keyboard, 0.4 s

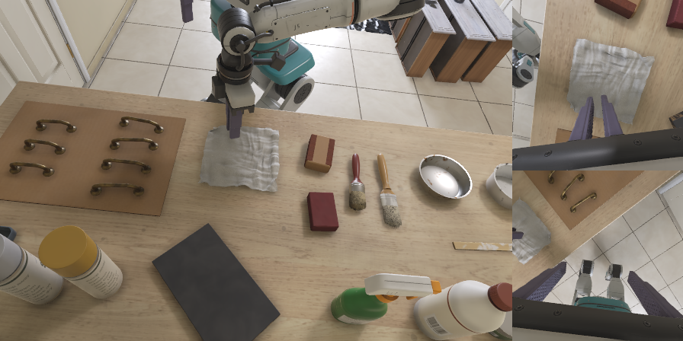R -169 416 750, 0 100 0, -65 0 76, 128. L -7 583 506, 0 100 0, 31 0 -95, 16. Camera 666, 7 83 55, 100 -8 0

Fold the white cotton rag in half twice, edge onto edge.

L> a24 f44 w42 q24
